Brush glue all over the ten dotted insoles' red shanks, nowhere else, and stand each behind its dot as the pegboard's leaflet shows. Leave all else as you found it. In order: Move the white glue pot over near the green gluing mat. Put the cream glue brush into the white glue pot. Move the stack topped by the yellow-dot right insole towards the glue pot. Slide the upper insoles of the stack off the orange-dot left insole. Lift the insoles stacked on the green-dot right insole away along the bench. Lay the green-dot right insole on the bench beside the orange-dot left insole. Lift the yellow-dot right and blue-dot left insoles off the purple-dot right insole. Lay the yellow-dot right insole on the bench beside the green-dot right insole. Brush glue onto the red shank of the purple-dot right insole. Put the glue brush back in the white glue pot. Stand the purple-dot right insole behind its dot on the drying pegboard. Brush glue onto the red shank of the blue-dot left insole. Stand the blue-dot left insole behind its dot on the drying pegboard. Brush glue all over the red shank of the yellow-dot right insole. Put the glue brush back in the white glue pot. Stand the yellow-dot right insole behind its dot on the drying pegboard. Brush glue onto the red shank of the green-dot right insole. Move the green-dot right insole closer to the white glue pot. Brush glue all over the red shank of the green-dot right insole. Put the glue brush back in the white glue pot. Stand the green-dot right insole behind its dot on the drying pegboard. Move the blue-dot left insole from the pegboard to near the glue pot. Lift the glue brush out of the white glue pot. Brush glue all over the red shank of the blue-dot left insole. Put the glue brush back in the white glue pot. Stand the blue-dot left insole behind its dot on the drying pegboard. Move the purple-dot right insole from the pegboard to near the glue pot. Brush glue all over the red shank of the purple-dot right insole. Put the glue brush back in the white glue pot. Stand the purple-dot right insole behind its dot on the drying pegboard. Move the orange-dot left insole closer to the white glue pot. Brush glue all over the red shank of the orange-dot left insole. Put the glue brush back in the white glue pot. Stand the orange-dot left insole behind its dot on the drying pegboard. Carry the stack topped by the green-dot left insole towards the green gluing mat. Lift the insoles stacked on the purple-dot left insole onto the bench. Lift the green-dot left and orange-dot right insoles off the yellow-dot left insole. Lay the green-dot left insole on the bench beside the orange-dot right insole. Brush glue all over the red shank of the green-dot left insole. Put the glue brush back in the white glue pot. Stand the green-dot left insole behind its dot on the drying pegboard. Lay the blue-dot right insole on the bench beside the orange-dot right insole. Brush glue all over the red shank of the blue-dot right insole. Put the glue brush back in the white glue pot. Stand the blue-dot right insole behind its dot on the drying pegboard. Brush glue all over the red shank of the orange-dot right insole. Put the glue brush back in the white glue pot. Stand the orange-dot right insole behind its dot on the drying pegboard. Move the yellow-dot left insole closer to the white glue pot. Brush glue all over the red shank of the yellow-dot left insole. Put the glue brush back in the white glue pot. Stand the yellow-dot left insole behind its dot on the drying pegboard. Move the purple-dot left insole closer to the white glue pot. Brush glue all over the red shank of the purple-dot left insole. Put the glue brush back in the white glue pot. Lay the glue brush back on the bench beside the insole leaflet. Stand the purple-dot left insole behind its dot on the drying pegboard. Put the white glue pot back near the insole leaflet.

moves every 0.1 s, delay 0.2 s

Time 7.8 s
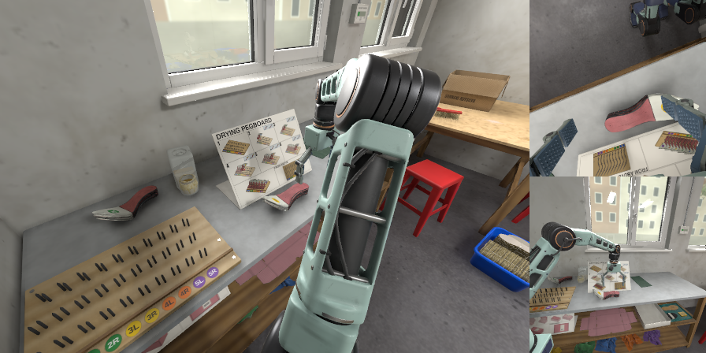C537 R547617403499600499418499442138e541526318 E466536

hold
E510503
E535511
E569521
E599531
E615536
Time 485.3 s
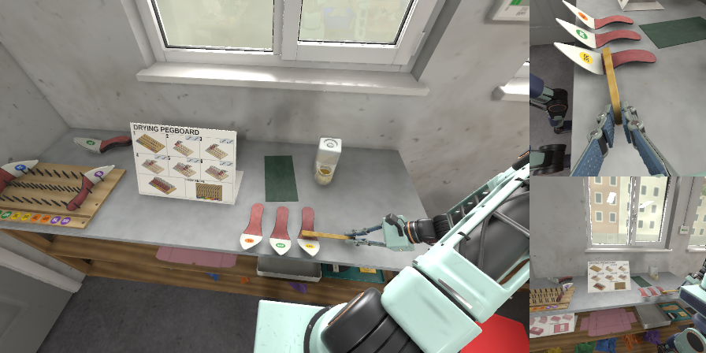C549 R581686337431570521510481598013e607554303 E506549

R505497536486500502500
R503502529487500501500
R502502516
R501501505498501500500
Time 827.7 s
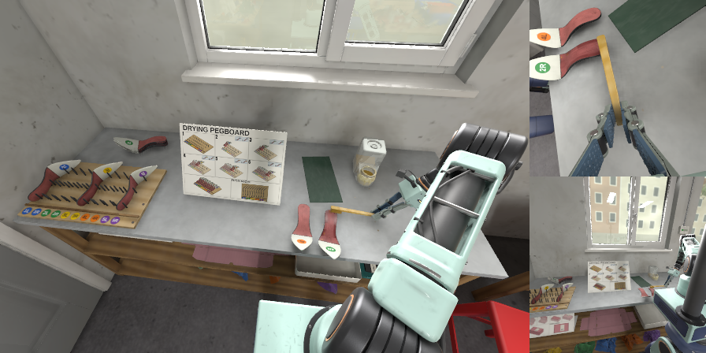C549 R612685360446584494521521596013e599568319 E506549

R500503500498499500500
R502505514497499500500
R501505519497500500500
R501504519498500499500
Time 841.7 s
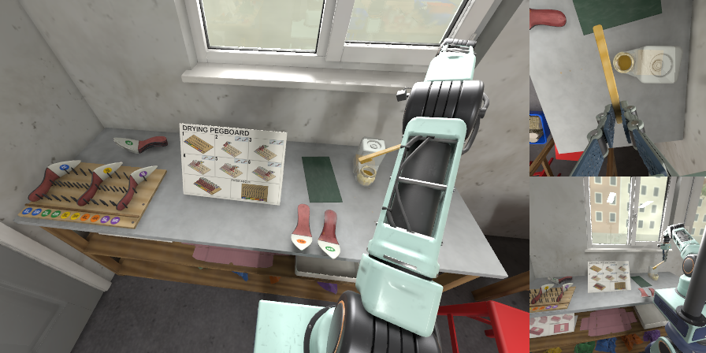C549 R630628401511599500496501600013e574552328 E506549

R497498507500500482500
R497498508501500482500
R497498508501500482500
R497499508500500482500
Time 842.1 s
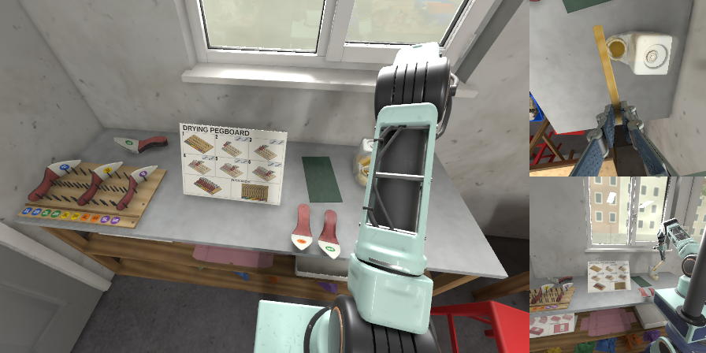C549 R629628404536593501496501600013e559546329 E506549

R497499508500500483500
R497499508500500483500
R497499507501500483500
R496507506501500486500
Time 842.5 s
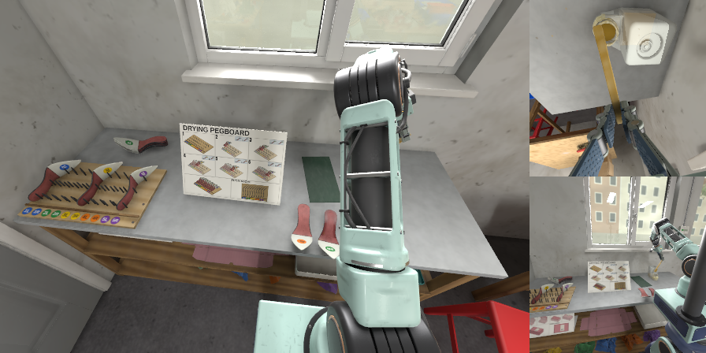C549 R628627407559581502496500600013e545548331 E506549

R495515503500500492500
R497521501
R498523500
R499523500500500503500
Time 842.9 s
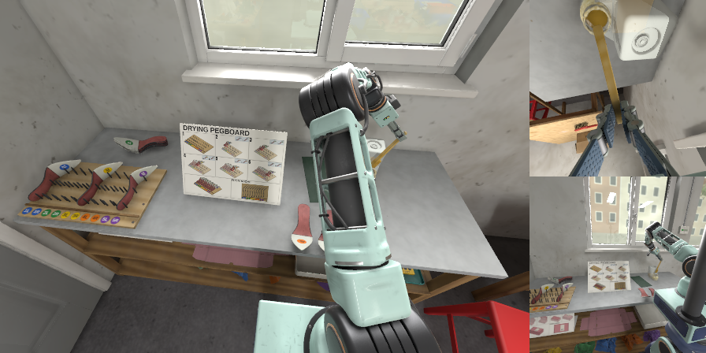C549 R626630409574568503496500600013e534555334 E506549

R501522501500500506500
R504521501500500507500
R505520500500499507500
R505516500500499507500
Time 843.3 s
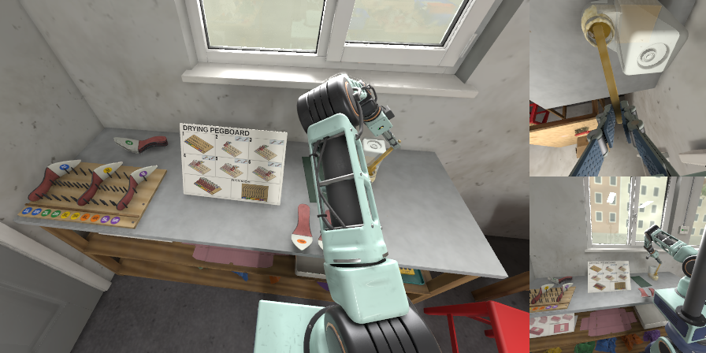C549 R626640410571570502496500600013e535559337 E506549

R506513500500500508500
R508511500500500508500
R509509500500500508500
R509508500500500507500
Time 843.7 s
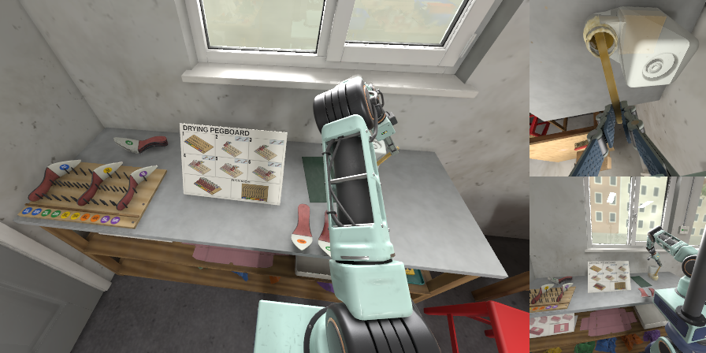C549 R628647410563577502496500600013e543560338 E506549

R509508500500500507500
R508507500500499507500
R506505500500500506500
R504503500
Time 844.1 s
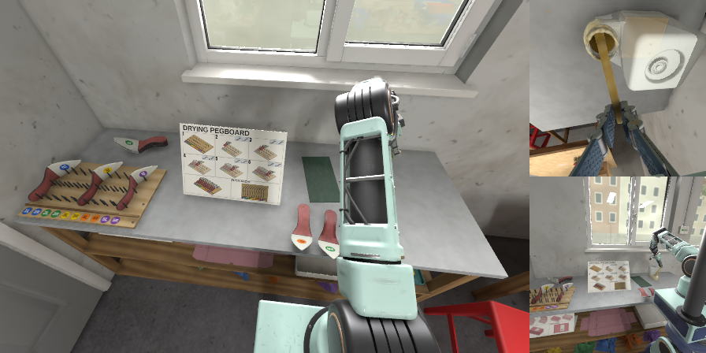C549 R632651410554584502496500600013e552561337 E506549

R501501500500500501519
hold
hold
hold
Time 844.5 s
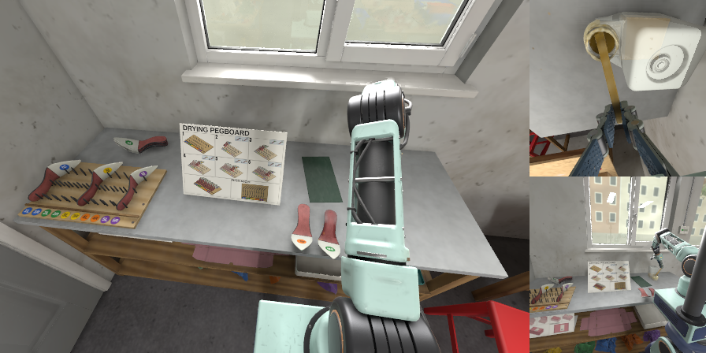C549 R634653410549587502496500600014e557562337 E506549

hold
hold
hold
hold
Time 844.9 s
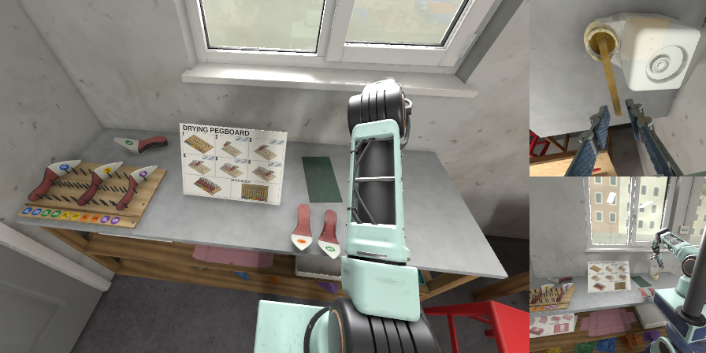C549 R634653410549587502496500600032e557562337 E506549

R500499500
R496493500
R491486498501500500496
R486486485504498504500
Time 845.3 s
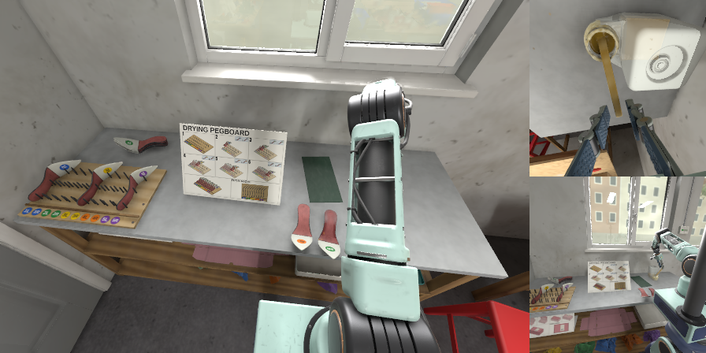C549 R634653410549587502496500600032e557562337 E506549

R484491470508497509500
R484500455512496514500
R484508447513495516500
R485511445513494517500
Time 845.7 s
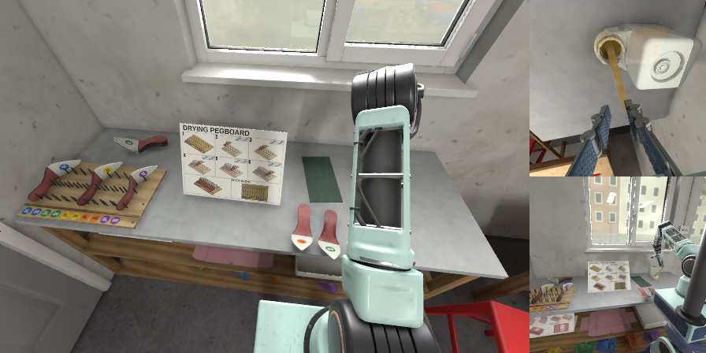C549 R629648403544589509494494600028e554547330 E506549

R485511449513494517500e544465445
R488509452512495515500e544476448
R489509456510496514500e544486450
R490508460509496514500e544493451
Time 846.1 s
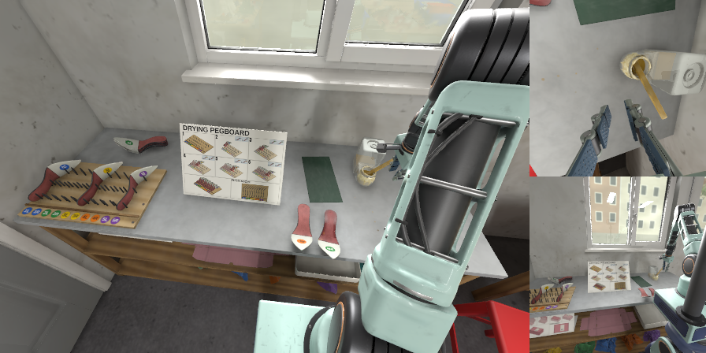C549 R623651383523593527490474596028e568526308 E506549

R490509459510495514500e543499450
R489509456511495515500e540503451
R488509454511495516500e536508455
R487510449512494517500e537514453
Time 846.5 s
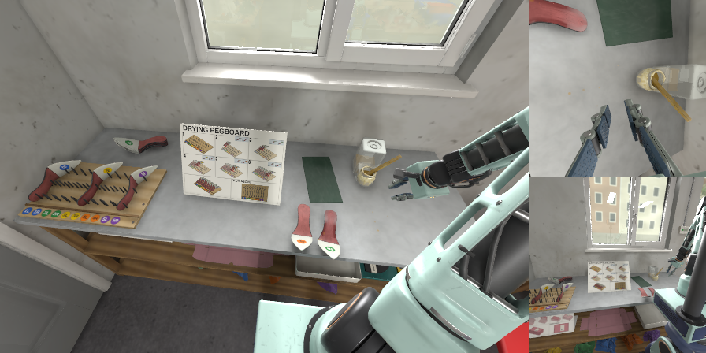C549 R617655361500590544491456589028e586522286 E506549

R485512444514493519500e540522449
R485511441515493520500e541530448
R485511440514494520500e537534452
R484511441513493520500
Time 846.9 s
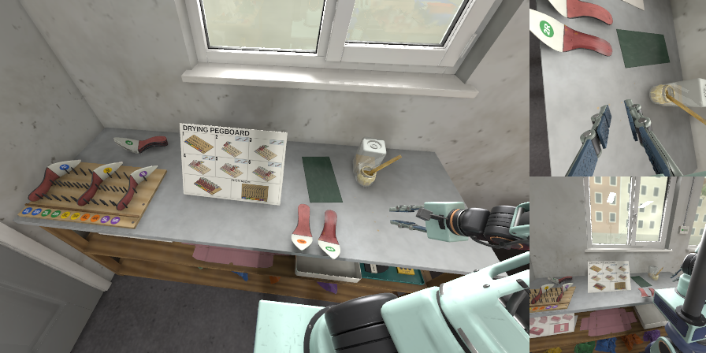C549 R612659339475578558497440580028e603527266 E506549

R485511445512493519500
R489509457509495515500
R493506471506496510500
R496503486
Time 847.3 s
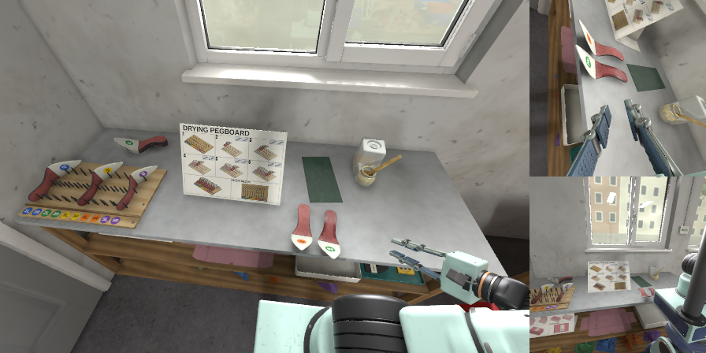C549 R605663314450554568510426566028e617542247 E506549

R499502495501499502500
hold
hold
hold
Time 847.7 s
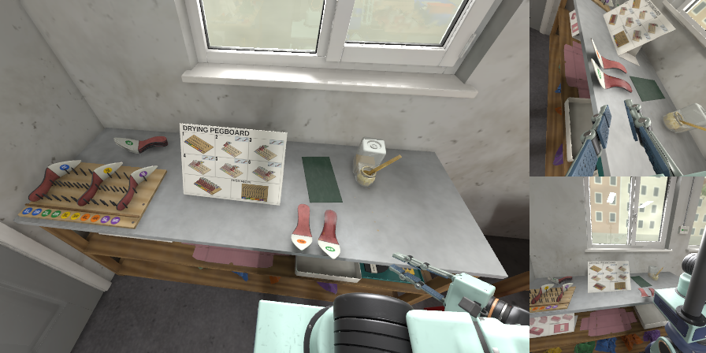C549 R603665306444546569514423562028e620549243 E506549

hold
R501500500
hold
hold
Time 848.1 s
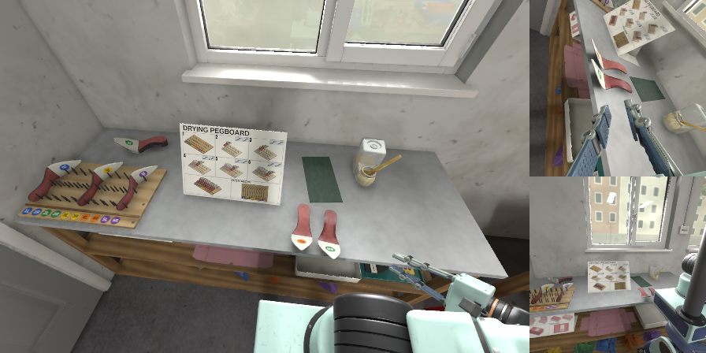C549 R603665306443545569515423562028e621549243 E506549

hold
B500501500
B500506500
B500513500
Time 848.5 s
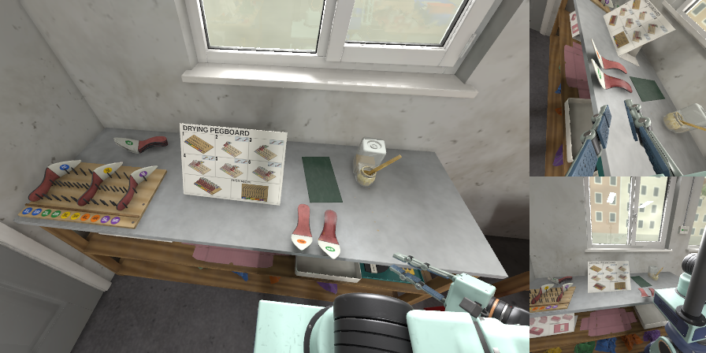C549 R604665306443545569514423562028e621549243 E506549

B500520500
B500526500
B501530500
B501532500
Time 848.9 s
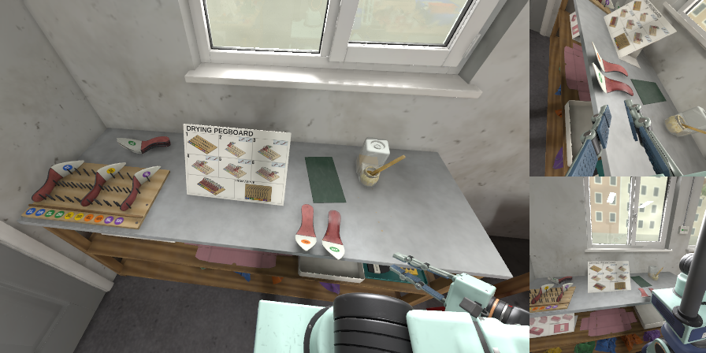C549 R604665306443545569515423562028e621549243 E506549

B500532500
R501500500 B500531500
B500528500
B500524500
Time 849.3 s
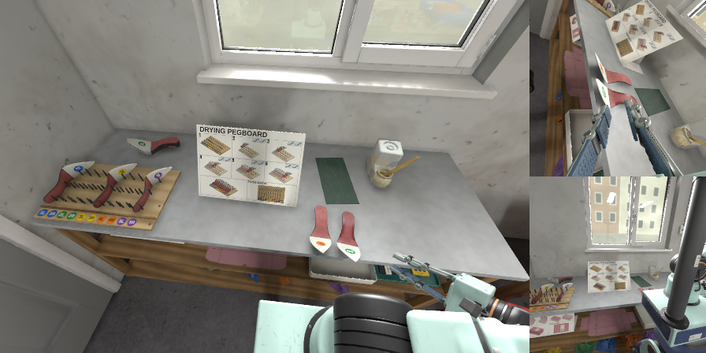C549 R604665306443545569515423562028e621549243 E506549

B500518500
B500511500
hold
hold
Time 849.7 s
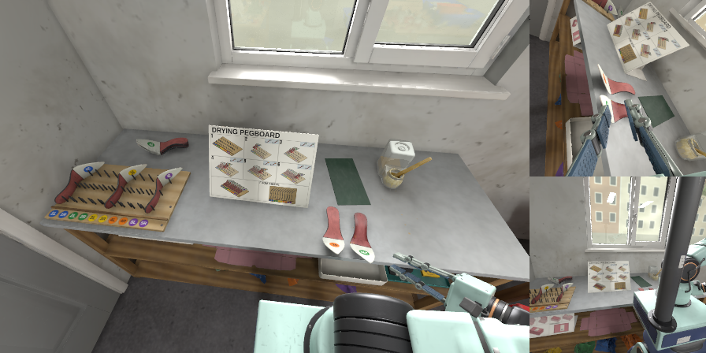C549 R604665306443545569514423562028e621549243 E506549

hold
hold
hold
R499506502500500500497
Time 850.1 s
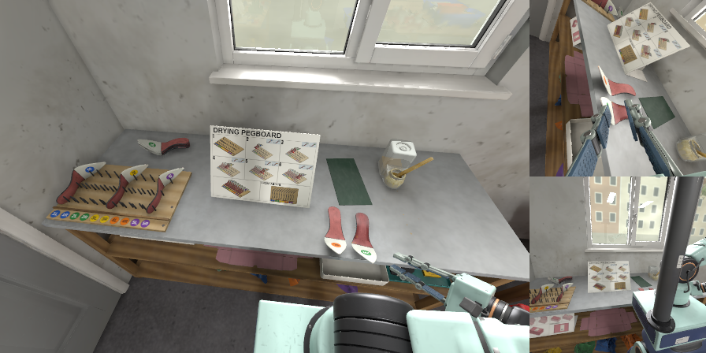C549 R604665306443545569515423562028e621549243 E506549

R497514504
R495521506
R494524507
R493525508499501500500
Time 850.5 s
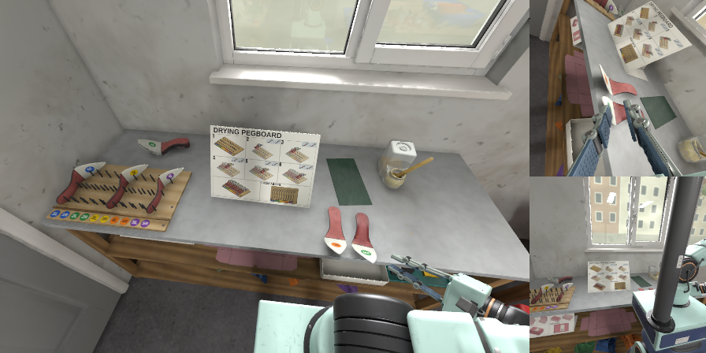C549 R603668307443545569515423562025e622552243 E506549

R492524509
R491520512
R490514514
R490510513
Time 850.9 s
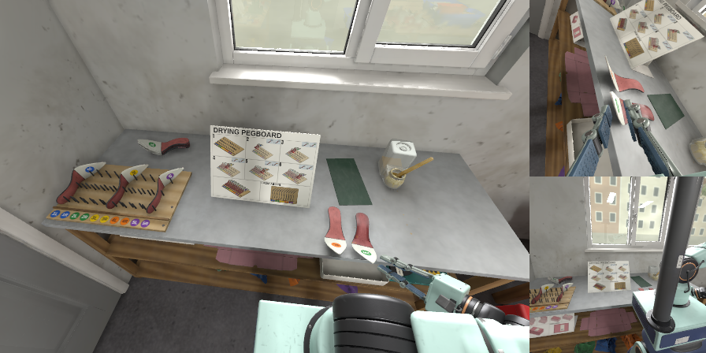C549 R600678311443545569515424563025e627561244 E506549

R492507510
R495503505
R498501502
R500500500
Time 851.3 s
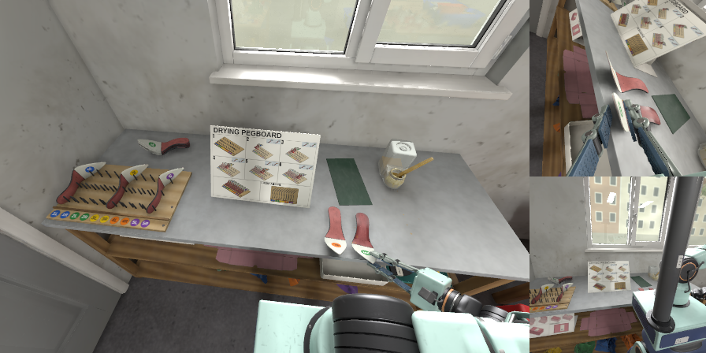C549 R596683315444546569515424563025e629566246 E506549

hold
R500500500500500500475
R500500500
hold
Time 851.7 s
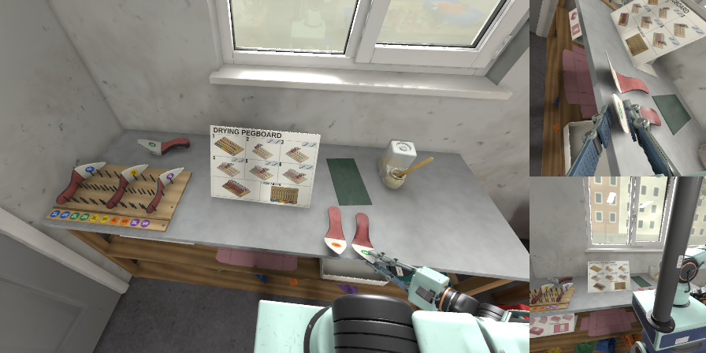C549 R595684316444546569515424563025e629566246 E506549

hold
hold
hold
hold
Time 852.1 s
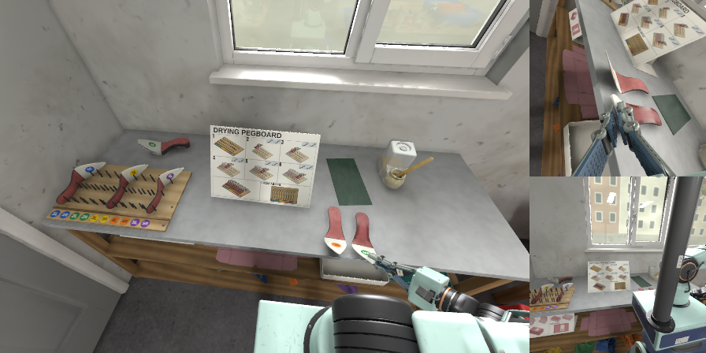C549 R595684316444546569515424563004e629566246 E506549

hold
hold
R500491500
R503483500
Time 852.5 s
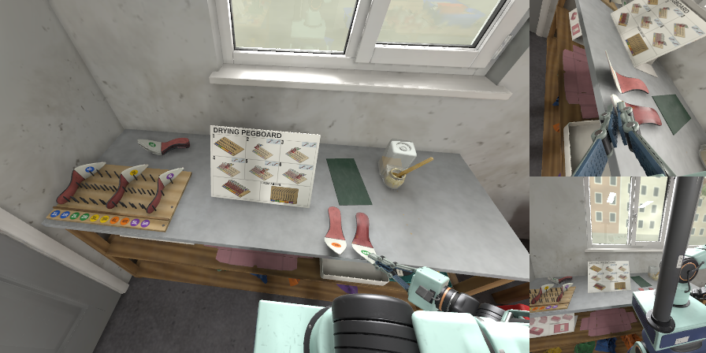C549 R595684316444546569515424563003e629566246 E506549

R520480499500499500500
R539481499500497500500
R553487499500495500500
R559492499500495500500
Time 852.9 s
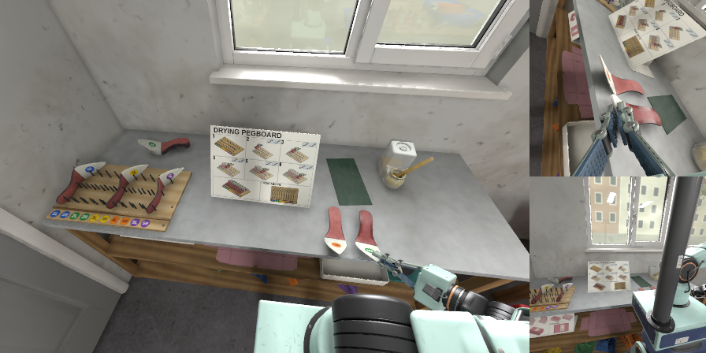C549 R597679316444546569515424563003e627560247 E506549

R562497498501495501500
R562500499501496500500
R561504499500496500500
R558507499500496500500
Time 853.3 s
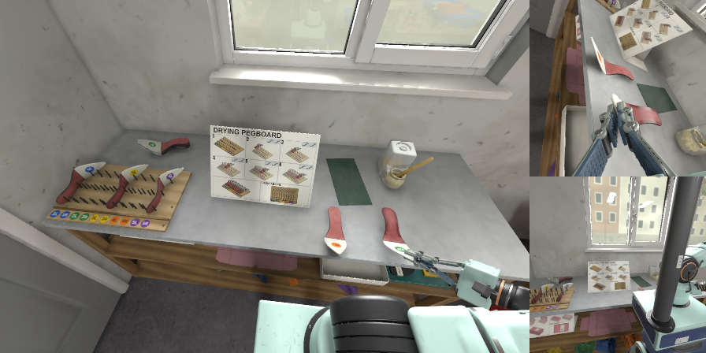C549 R624673316438546564510424564003e629564254 E506549

R546510499
R533511499501499499500
R518513500
R506515501500500500500
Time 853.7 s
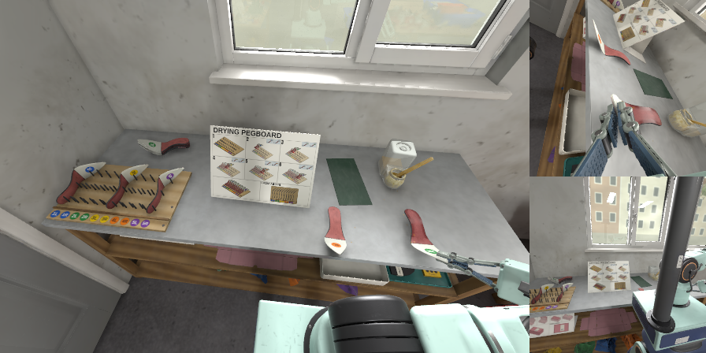C549 R648676316434546559506424565003e633583258 E506549

R501514500
R500511500
R500507500
hold
